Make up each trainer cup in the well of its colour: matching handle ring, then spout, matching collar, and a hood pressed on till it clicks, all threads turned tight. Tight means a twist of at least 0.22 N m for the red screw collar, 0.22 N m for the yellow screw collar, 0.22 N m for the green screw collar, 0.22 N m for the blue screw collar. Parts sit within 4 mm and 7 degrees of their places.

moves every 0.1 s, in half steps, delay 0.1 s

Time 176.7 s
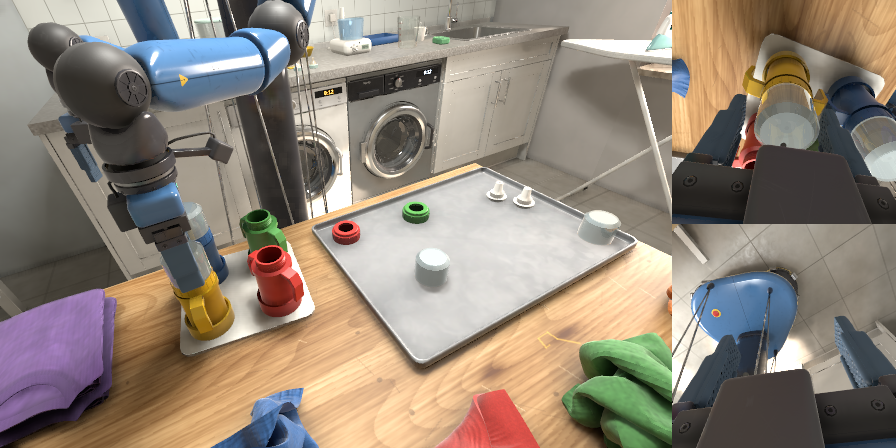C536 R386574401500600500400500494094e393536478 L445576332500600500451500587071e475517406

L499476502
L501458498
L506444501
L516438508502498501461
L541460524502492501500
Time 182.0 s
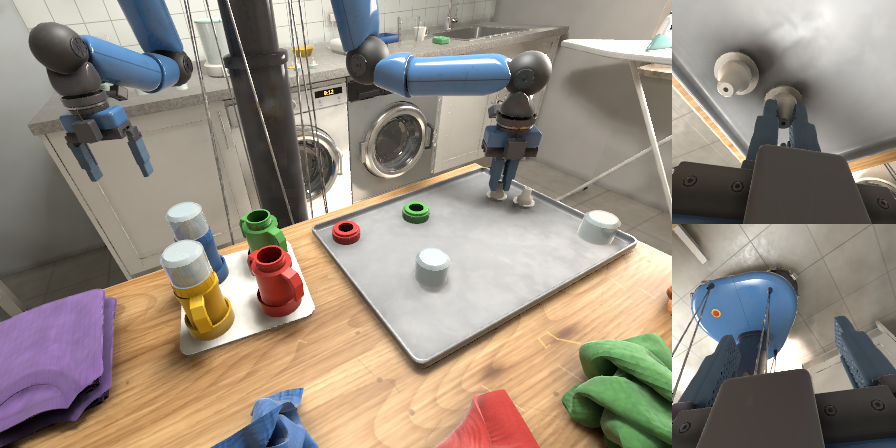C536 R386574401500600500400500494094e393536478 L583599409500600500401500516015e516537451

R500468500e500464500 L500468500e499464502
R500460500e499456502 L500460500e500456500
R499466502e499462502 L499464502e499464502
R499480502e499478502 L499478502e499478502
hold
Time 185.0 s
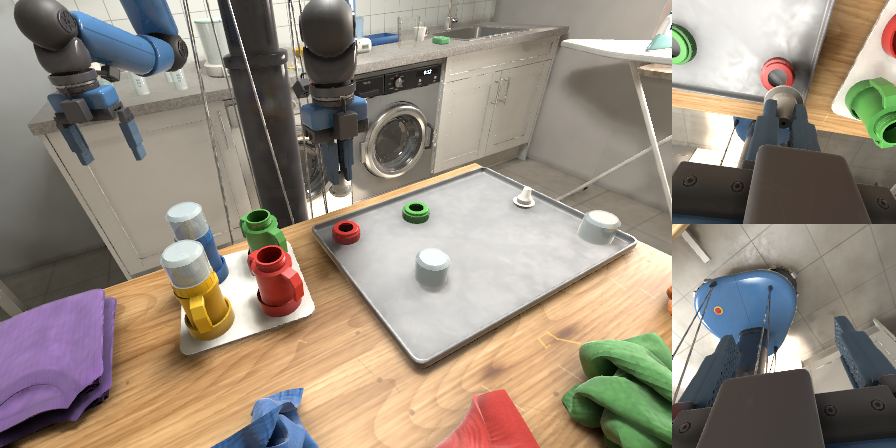C536 R386565401500600500400500494094e393527478 L494572379501600498412499453015e498530458

L402490468478480511500
L403494469482480513500
L408498469483482516500
R500500500 L427504475483486516500
L450506483484490514500
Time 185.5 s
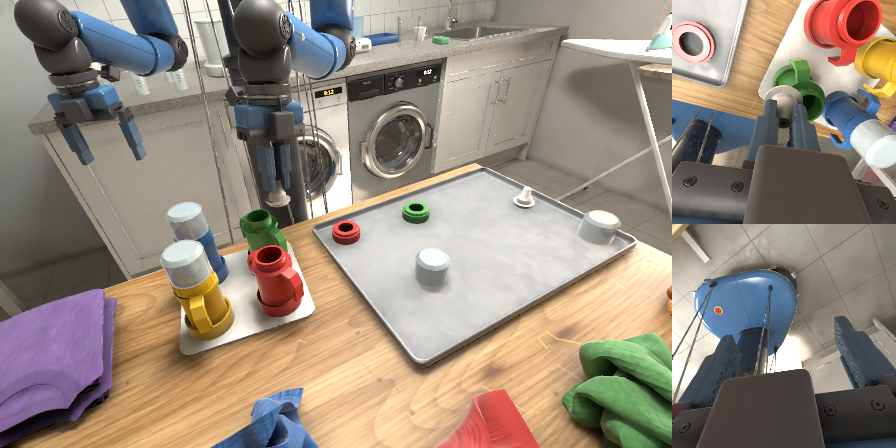C536 R386565402500600500400500494094e393527478 L470569371495598481422484440015e497530456

L475504491489494508500
hold
hold
hold
L500510500499500502500
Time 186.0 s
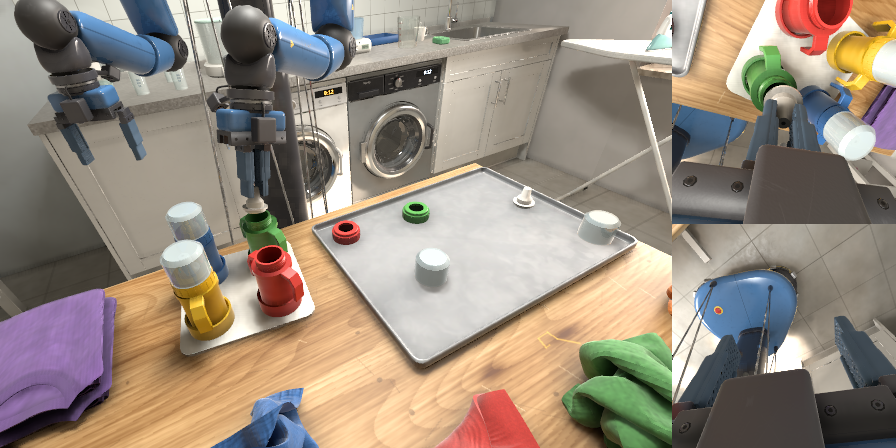C536 R386565402500600500400500494094e393527478 L461570368489595471428473437015e497530458

L498518499497500501500
L501512503
L503502506
L503498506503500499500
L501500503508500498500
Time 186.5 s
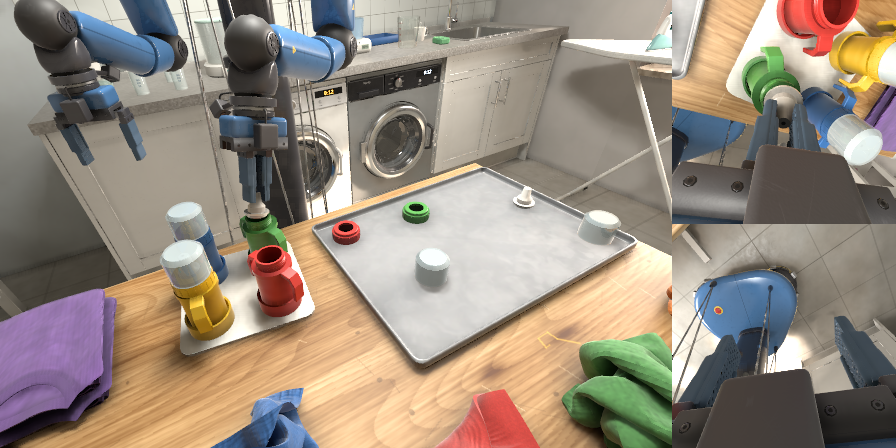C536 R386565401500600500400500494094e393527478 L462573369488595470428471437015e498530459

L499504497517500493500
L497504494526500489500
L496504491531500489500
L498504492529500488500
L498504495521500491500
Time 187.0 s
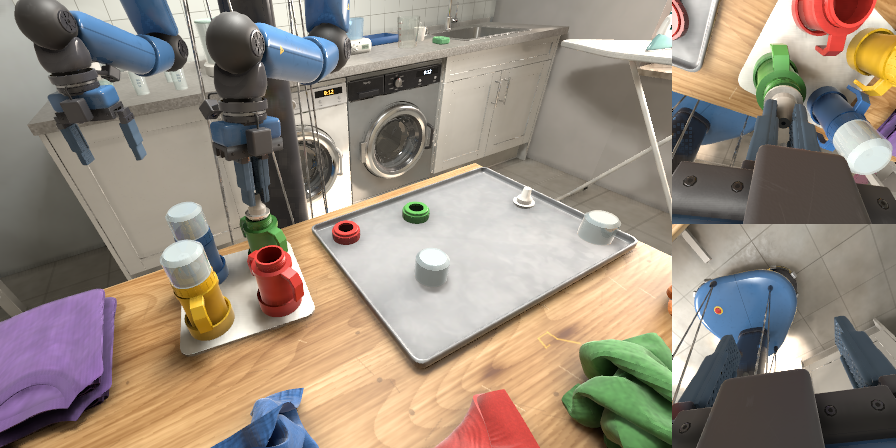C536 R386565401500600500400500494094e393527478 L461574368495599488426488433015e493529448

L497504496512500495500
hold
hold
hold
hold
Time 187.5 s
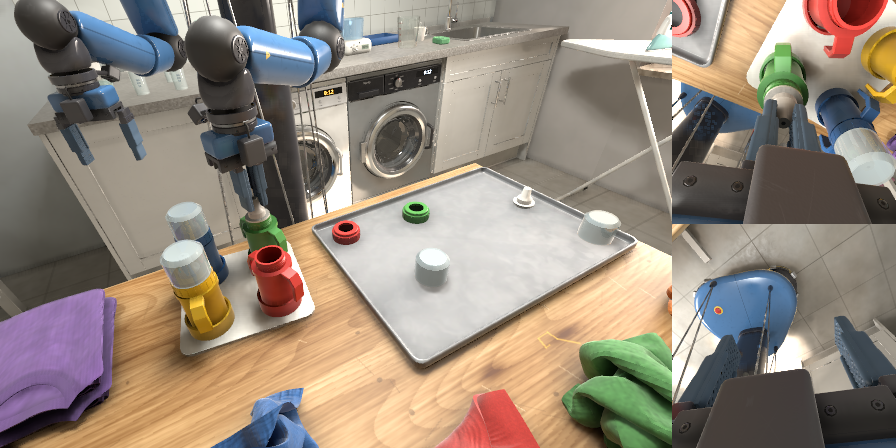C536 R386565402500600500400500494094e393527478 L461575367500600499426499433015e490528441

L500502500500500500517
hold
hold
hold
L500496500
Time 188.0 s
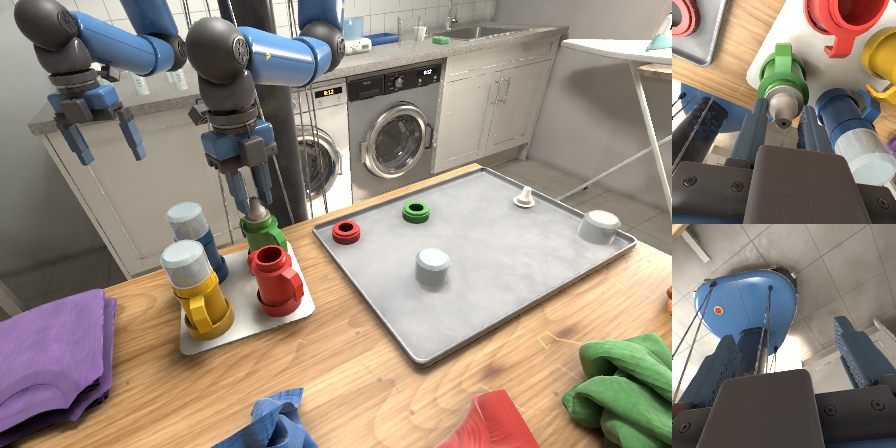C536 R386565401500600500400500494094e393527478 L461575367500600499426499433032e490528441

L500480500502500501500
L502464501503500499534
L513456505501496498500
L526458511500492500500
L552480521500482500500
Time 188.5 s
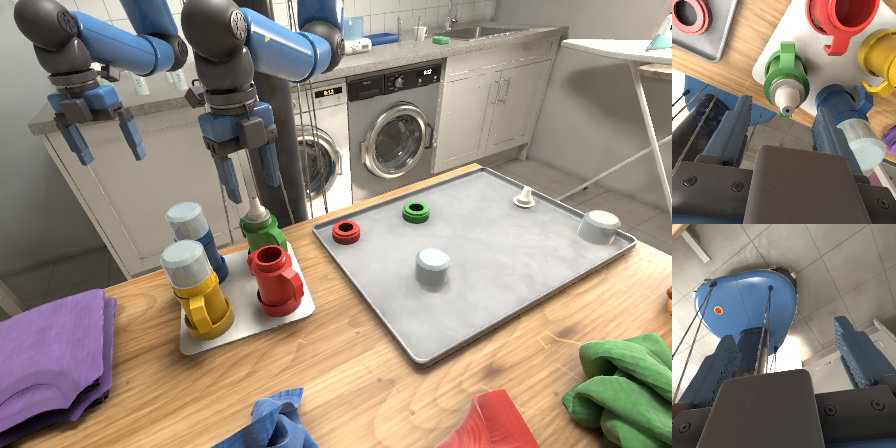C536 R386565401500600500400500494094e393527478 L463567368500600499428500431066e490527440

L575504529500474500500
L586522534502472501500
L588530535500470500500
L588534535501468498500
L588534535501470498500
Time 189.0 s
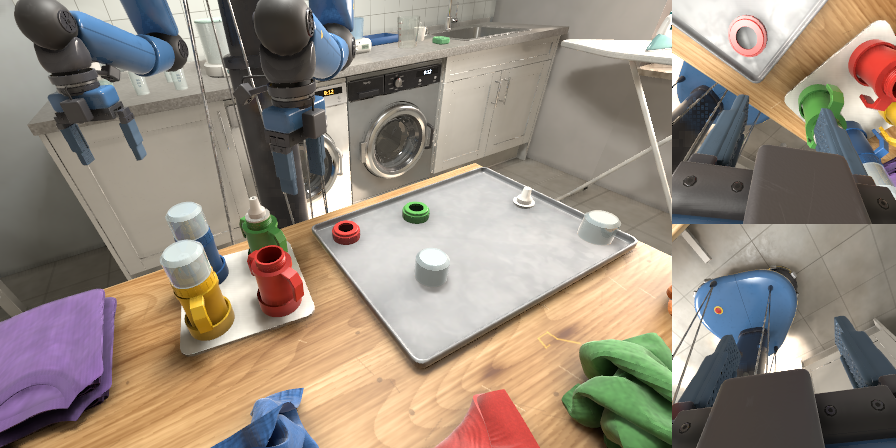C536 R386565402500600500400500494094e393527478 L484570376499600500447499415066e497530452

L588534535501470498500
L588534535499470497500
L589534534498470499500
L590536535500470500500
L589536536501470498500
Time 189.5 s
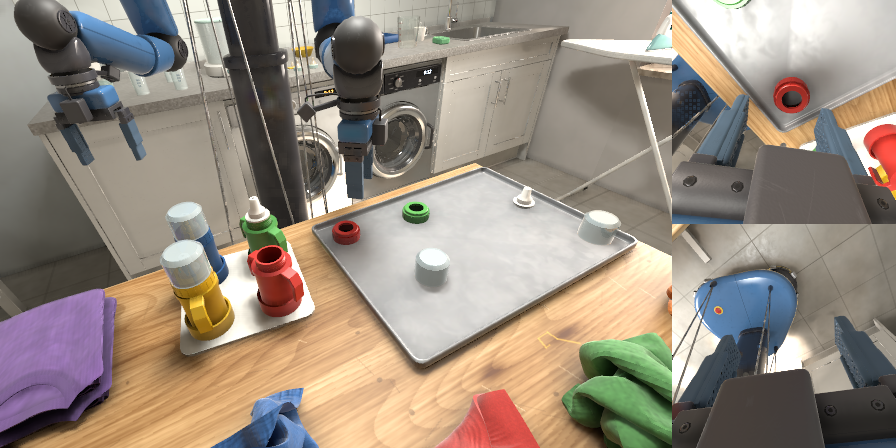C536 R386565402500600500400500494094e393527478 L509580386499600499474499403066e498530464

L588534535501470498500
L586534534501470498500
L582534533501472498500
L565530523499478497500
L543522514499486497500
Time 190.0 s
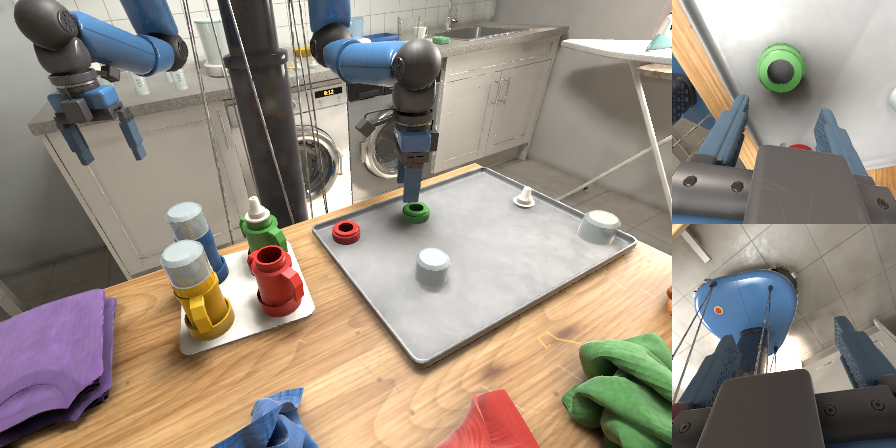C536 R386565401500600500400500494094e393527478 L530589395499600500500500400066e496530467

L521510507501492498500
hold
L500500500
hold
L500504500
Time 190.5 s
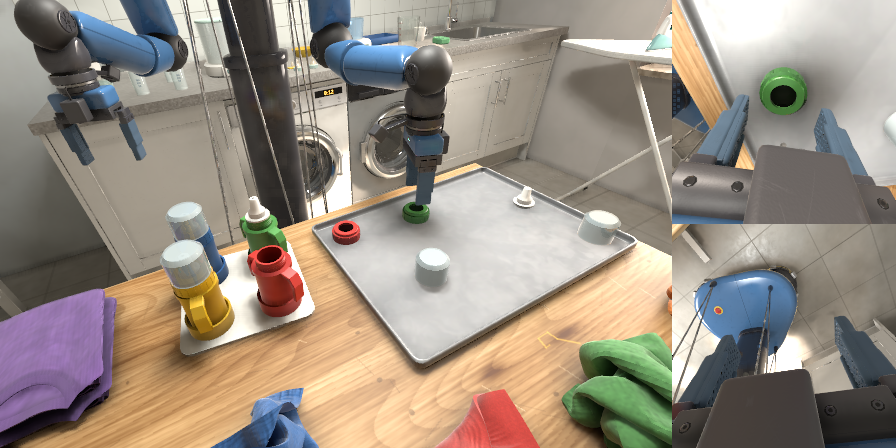C536 R386565401500600500400500494094e393527478 L536592397500600500507500400066e496530466

L502528501
L502550501
L499540502
L500520500
L500510500
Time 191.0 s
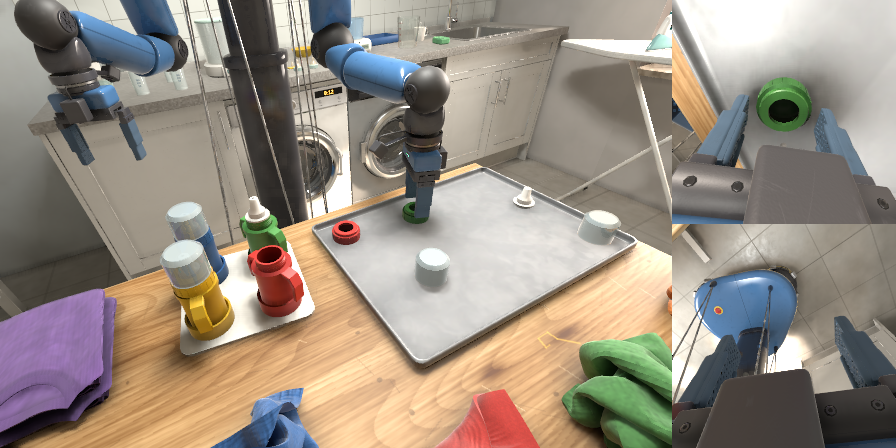C536 R386565401500600500400500494094e393527478 L536600397500600500507500400066e496530465

L500506500500500500460
L500504500500500500460
L500502500498500499460
L500500500500500500460
L500500500500500500460
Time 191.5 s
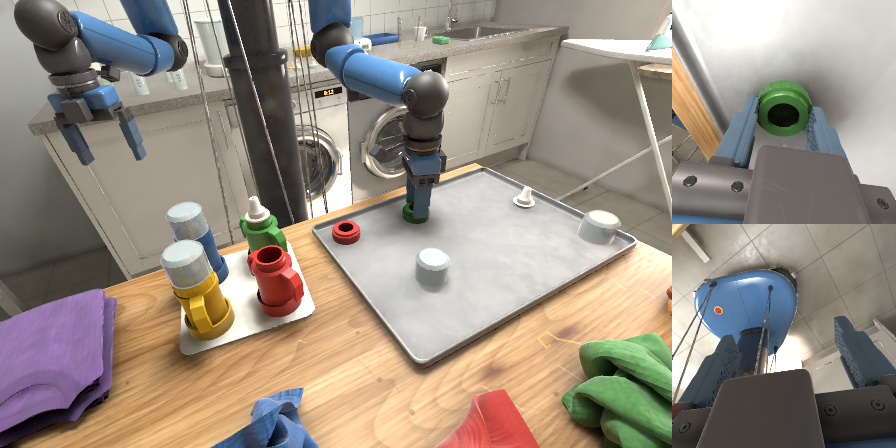C536 R386565401500600500400500494094e393527478 L536601397500600499507499400048e496530465

L500500500500500500490
L500500500500500500490
L500500500500500500490
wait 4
L500482500
L496460498
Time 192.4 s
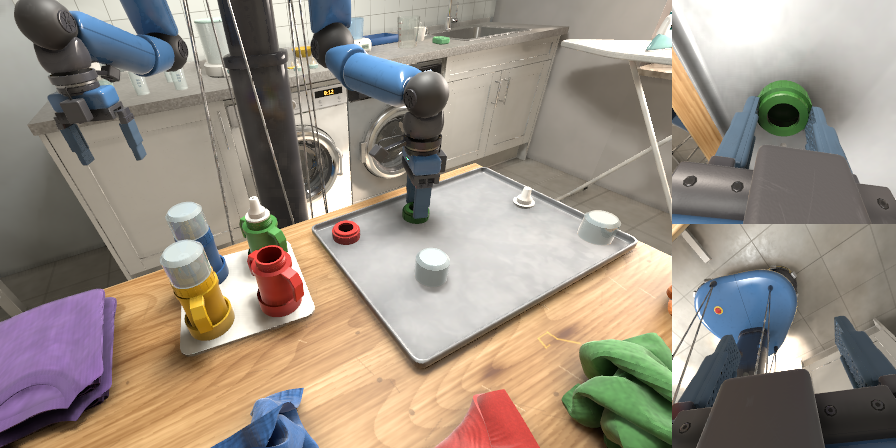C536 R386565401500600500400500494094e393527478 L536601397500600500507500400048e496530465

L486440488500496500500
L472428476500488500500
L454430464502482501500
L439442454502476501500
L429456446500472500500
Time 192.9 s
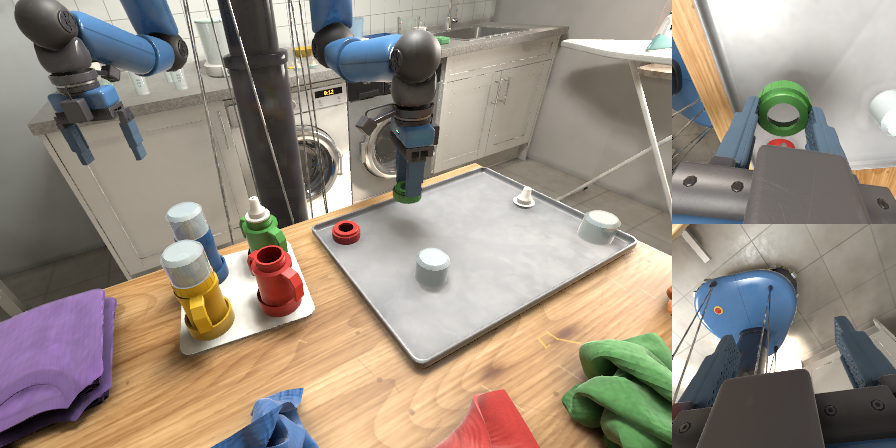C536 R386565402500600500400500494094e393527478 L528584391501600500517500402047e497530465

L422464447499470502500
L415466450499470502500
L414468454499470502500
L413468458499470502500
L412470462499470502500
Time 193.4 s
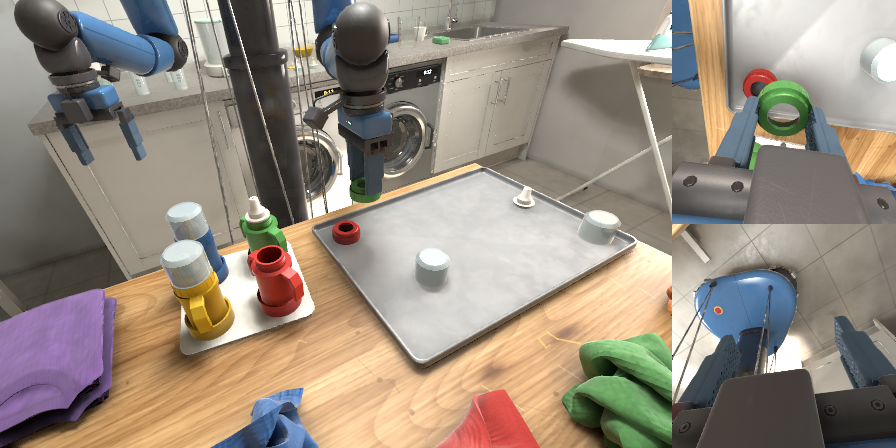C536 R386565401500600500400500494094e393527478 L506574377501600500544499410048e499530456

L409470467502470501500
L407468471502470501500
L407468475499468502500
L406470481499468502500
L406480486499470502500
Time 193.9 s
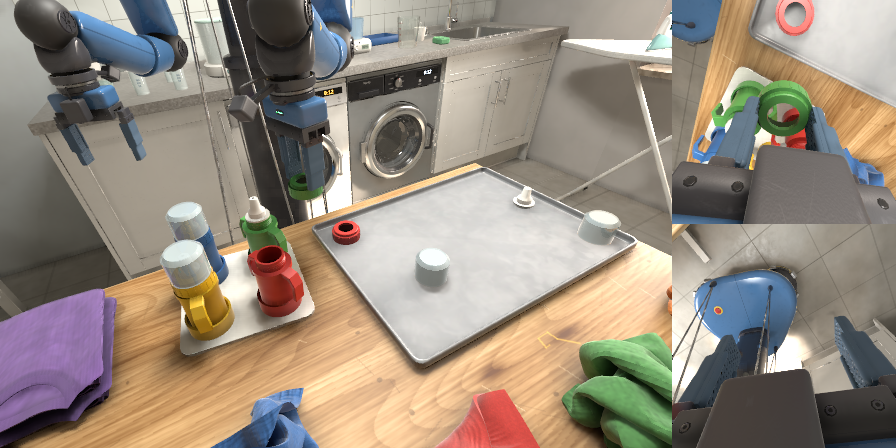C536 R386565401500600500400500494094e393527478 L483566370501600500566500425048e496529445

L408492490500472500500
L429504494500478500500
L452510497499486502500
L478508499501492503500
hold
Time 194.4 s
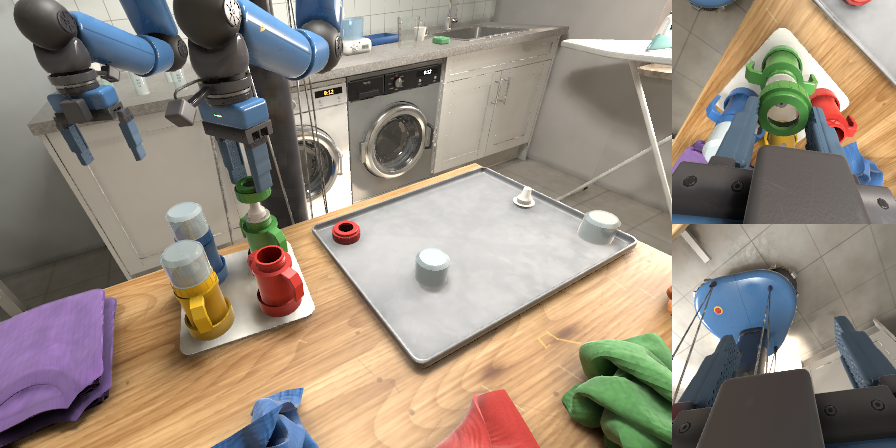C536 R386565401500600500400500494094e393527478 L462565367501600500582499442048e490527439

L500500500
hold
L500502500
L500512500
L500526500
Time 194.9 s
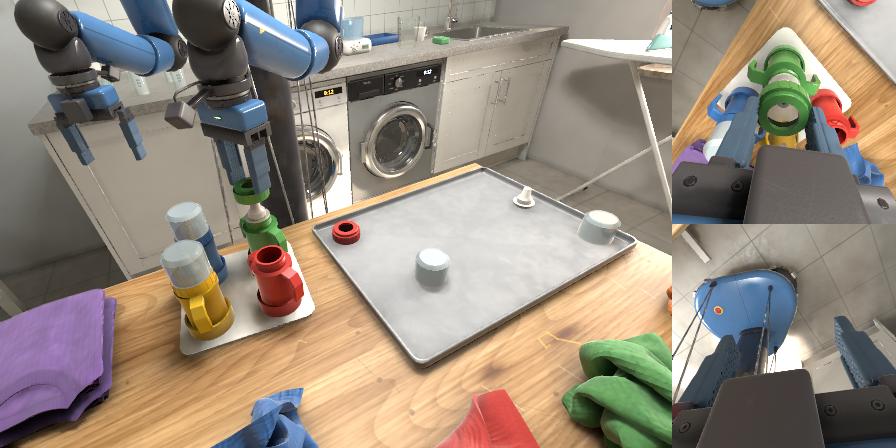C536 R386565401500600500400500494094e393527478 L461566367500600500582500443048e489527439

L500534500
L502538501
L502534501
L500528500
L500522500
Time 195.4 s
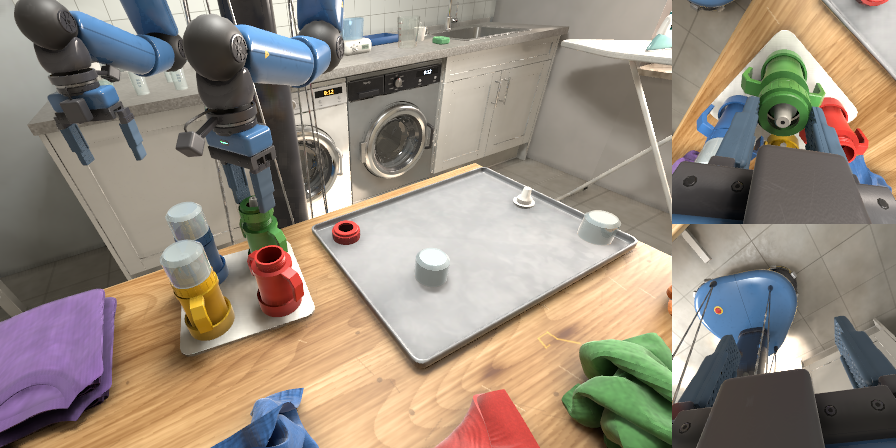C536 R386565401500600500400500494094e393527478 L461575367500600501582500443048e490527440

L499516502
L499512502
L502510501
L502510501
hold
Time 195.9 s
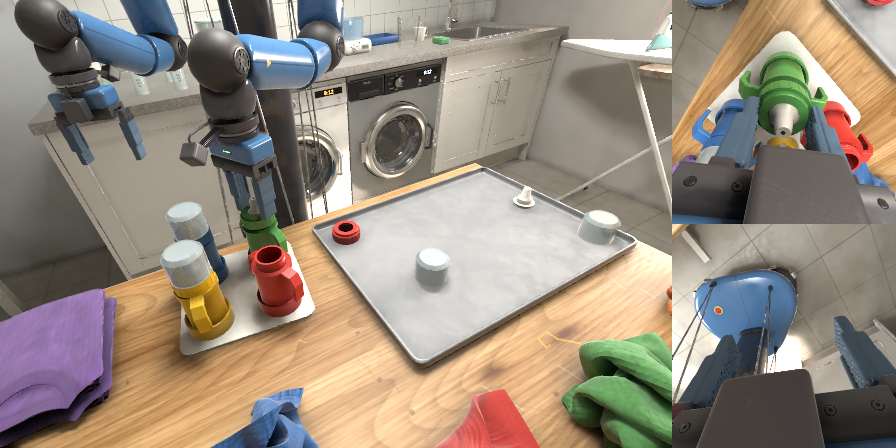C536 R386565402500600500400500494094e393527478 L461578367500600500582500443048e490528441

hold
L500510500500550500500
L500512500500600500500
L502512501500616500500
L502512501500616500500
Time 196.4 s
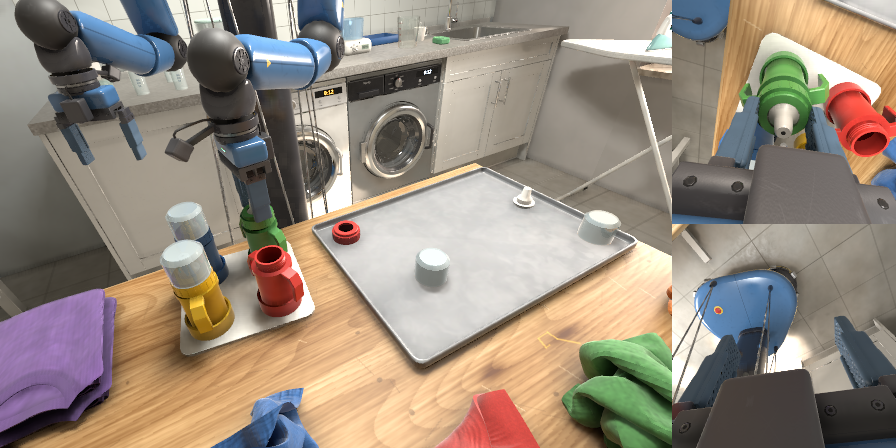C536 R386565402500600500400500494094e393527478 L461578367500600500547500412048e490528441

L500512500501616498500
L500512500501618498500
L502512501500618500500
L502512501500618500500
L499512502501618498500
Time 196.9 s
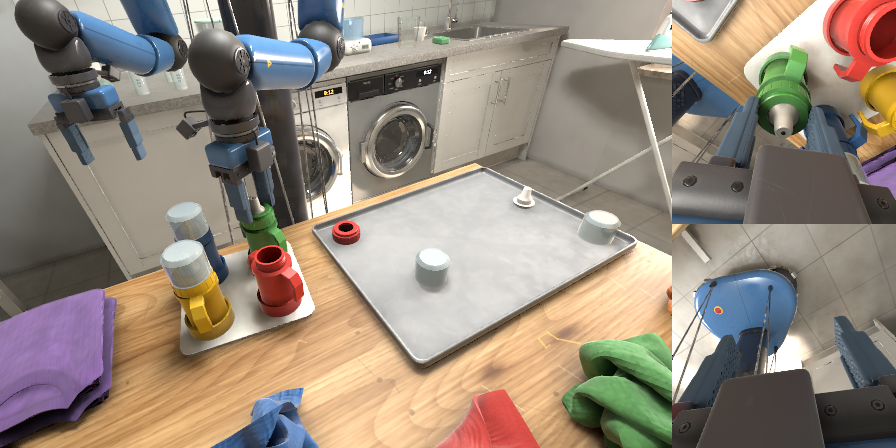C536 R386565402500600500400500494094e393527478 L461578367500600499441499419048e490528441

L499512502501618498500
L501512503500618500500
L501512503502618501500
L501512503501618498500
L501512503501618498500
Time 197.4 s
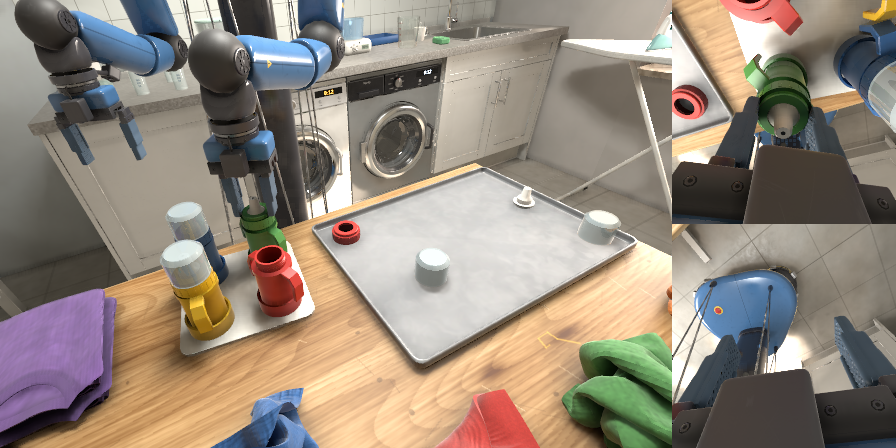C536 R386565402500600500400500494094e393527478 L461578367500600499402500517048e490528441

L501512503501618498500
L503512504501618498500
L504512502501618498500
L502512501501618498500
L504512502501616498500
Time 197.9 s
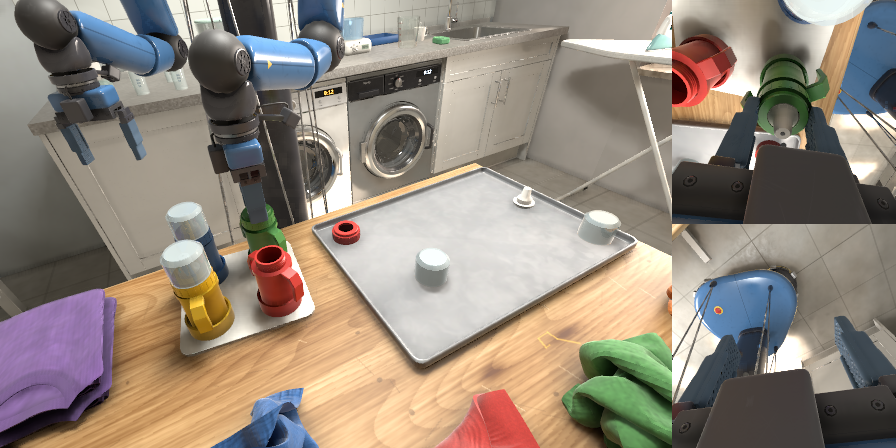C536 R386565402500600500400500494094e393527478 L461578367499600500472500596048e490528441

L504512502500618500500
L504512502500618500500
L502512501498618499500
L502512501498618499500
L502512501500618500500
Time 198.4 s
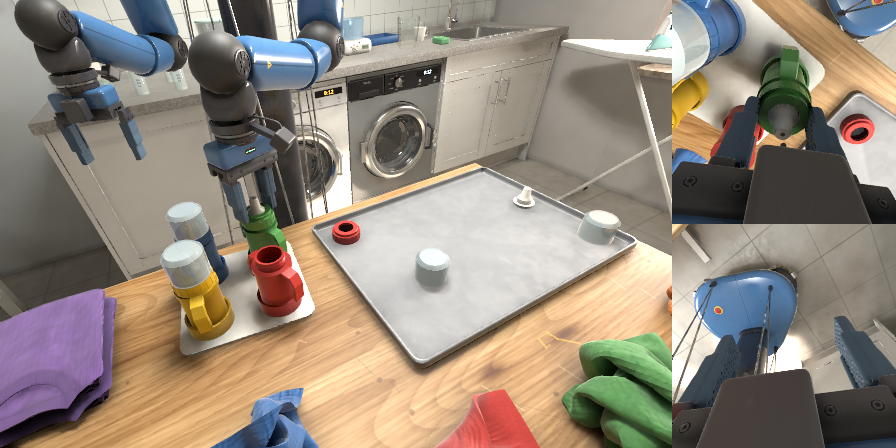C536 R386565402500600500400500494094e393527478 L461578367499600500566500575048e490528441

L502512501500618500500
L502510501500610500500
L502506501500568500500
L503500499500524500512
hold
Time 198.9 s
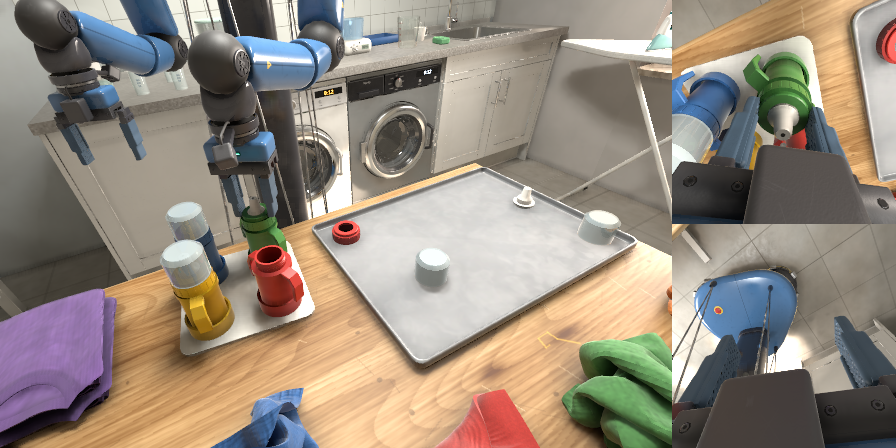C536 R386565402500600500400500494094e393527478 L461578367500600500599500489047e490528441

L500500500
hold
hold
hold
L500500500500492500500
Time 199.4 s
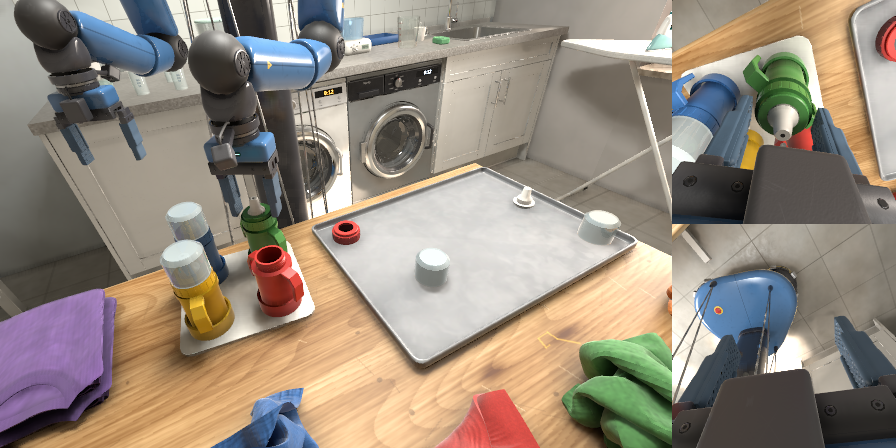C536 R386565401500600500400500494094e393527478 L461578367500600500599500487060e490528441

L500500500500450500500
L500500500500406500500
L500498500500388500500
L500498500500384500500
L498500499500384500500
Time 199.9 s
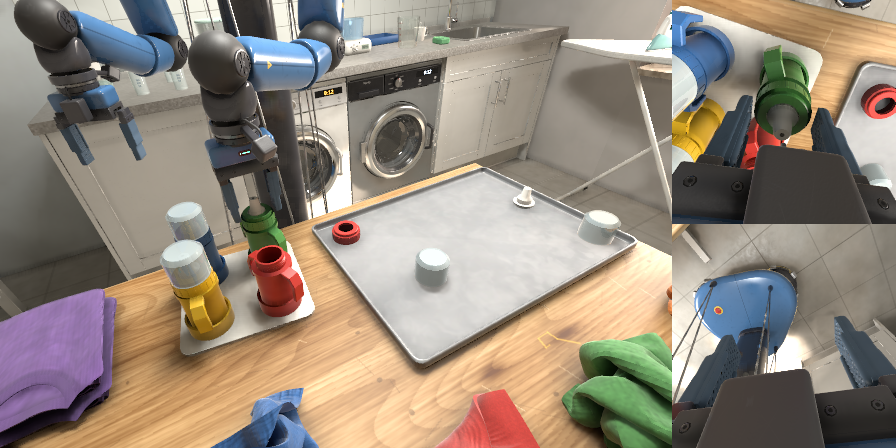C536 R386565401500600500400500494094e393527478 L461578367500600500584500555060e490528441

L498500499500384500500
L500500500500384500500
L500500500500384500500
L500500500500384500500
L500498500500384500500
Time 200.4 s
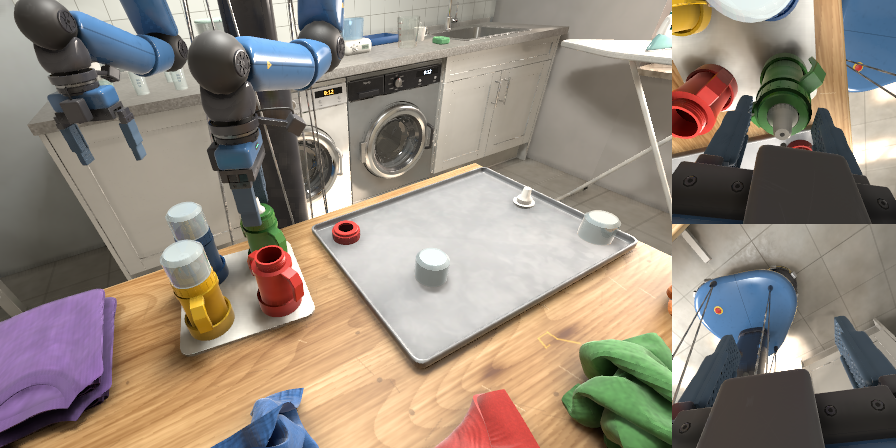C536 R386565401500600500400500494094e393527478 L461578367500600500488500599060e490528441

L500498500500384500500
L500500500500384500500
L500500500500384500500
L500500500502382501500
L500500500500384500500
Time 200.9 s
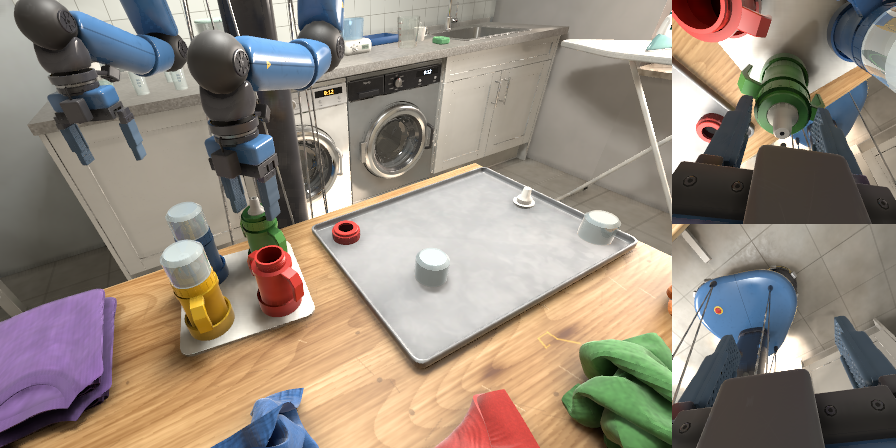C536 R386565401500600500400500494094e393527478 L461578367500600500405500533060e490528441

L502500501500384500500
L502498501500384500500
L500498500500384500500
L498500499500384500500
L500500500500384500500
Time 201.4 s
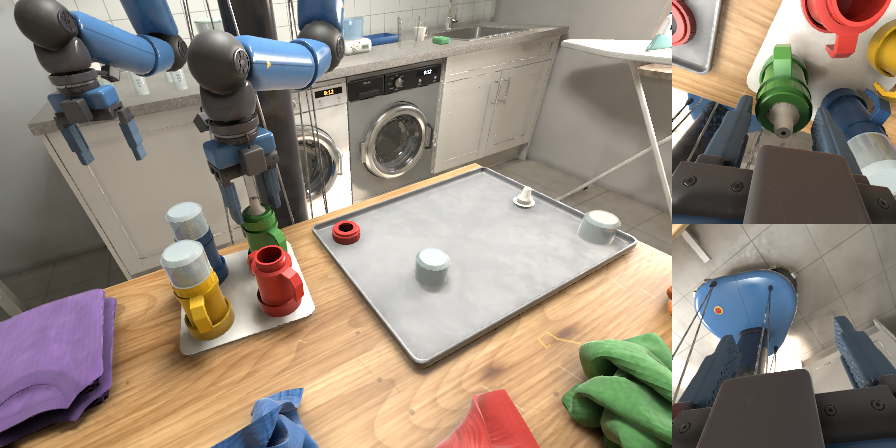C536 R386565401500600500400500494094e393527478 L461578367500600500429500429060e490528441

L500500500500384500500
L500500500500384500500
L500500500498384499500
L500500500498384499500
L499500502500384500500
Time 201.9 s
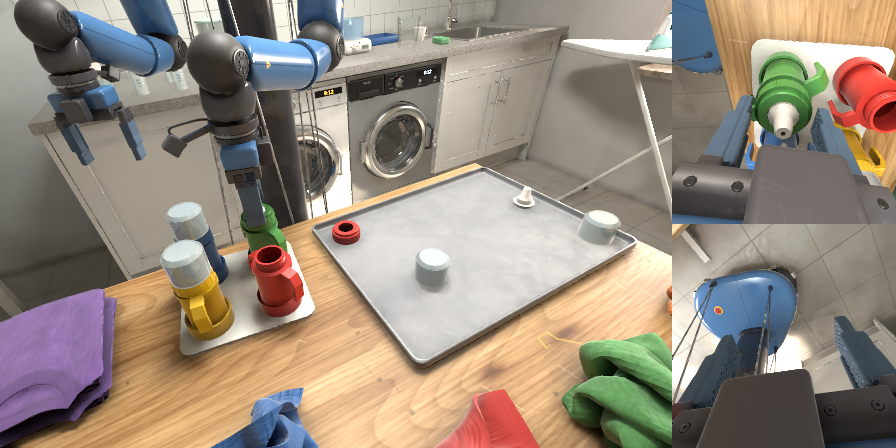C536 R386565401500600500400500494094e393527478 L461578367500600500532500405060e490528441

L500498500500392500460
L500498500500434500460
L500500500500478500460
L502500501500496500500
L502500501500500500460
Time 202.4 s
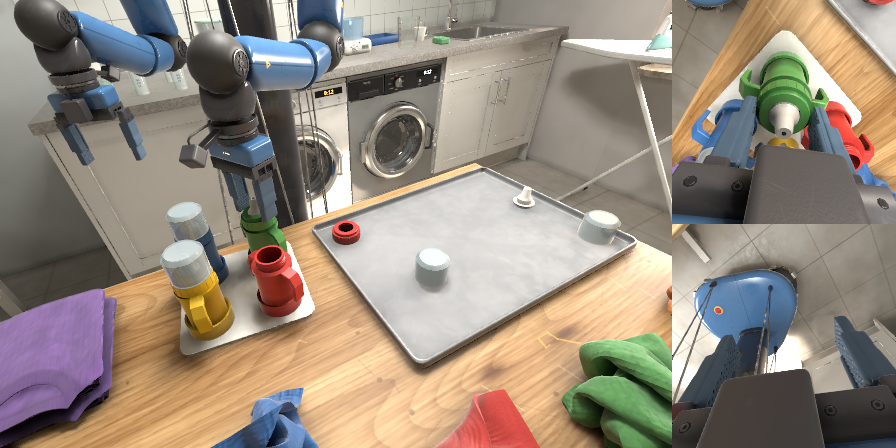C536 R386565401500600500400500494094e393527478 L461578367500600500582500443049e490528441

L500500500500500500490
L500500500500500500490
L500500500500500500490
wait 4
L499504502
L499510502499508502500
L501510503499550502500
L501510503500594500500
